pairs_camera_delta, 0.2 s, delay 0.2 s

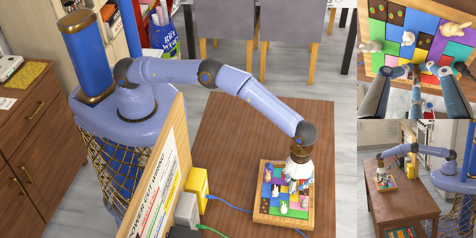R 383 225 1277, 9 73 68, 49 -62 61, 13, tips 0 -14 145, 13 7 145, -13 7 145. Base. Camera 1122, -11 -73 -68

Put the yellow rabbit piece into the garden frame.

position x=+0 y=+1 z=+0 rotation rx=+0.1 ry=-0.1 rz=+0.1 grip=-9 thumb thumb_x=+0 thumb_y=+15 thumb_z=-9 index index_x=-18 index_y=-12 index_z=-13 middle middle_x=+19 middle_y=-11 middle_z=-13 | base forward=+0 left=+0 turn_left=+0.0
